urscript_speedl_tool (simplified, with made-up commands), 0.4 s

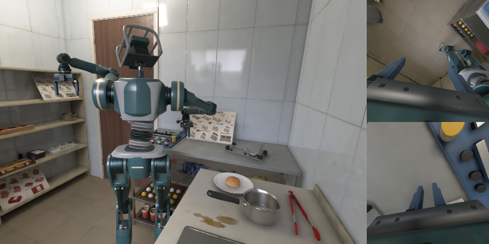R 50 451 1503, 12 99 -11, -72 16 67, 23. L -725 93 1142, 0 100 0, 100 0 8, 110. Base. Camera 519, 1 22 98, 100 -3 0

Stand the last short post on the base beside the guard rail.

right: speedl(in_tool([0.034, 0.208, -0.014, -0.23, -0.02, -0.56]), a=5)
right: rq_move(202)
left: speedl(in_tool([0.000, 0.000, 0.000, 0.00, 0.00, 0.00]), a=5)
left: rq_move(0)
set_base([0.000, 0.000, 0.000])
